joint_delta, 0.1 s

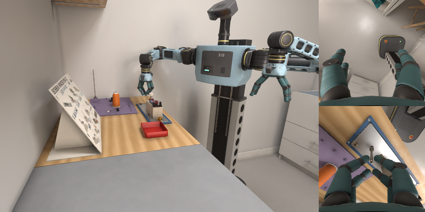R joints 67 97 -72 130 -91 84 102, 339 -369 108, 0 0 -100, -36 93 0, 9, tips 18 -12 131, 19 12 131, -19 9 130, -19 -10 130. L joints 100 103 -78 138 -75 106 -54, 286 360 219, 0 0 -100, 0 -100 0, 112, tips 19 66 131, 19 -66 131, -19 -66 131, -19 66 131. Torso joints 680. Base. Camera 1187 594 406, -68 -67 -29, -70 71 2

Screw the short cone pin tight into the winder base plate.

R529506471525498502128505t500497500i500503500m500505501r500496501 L500500501500501501500500 B500500500
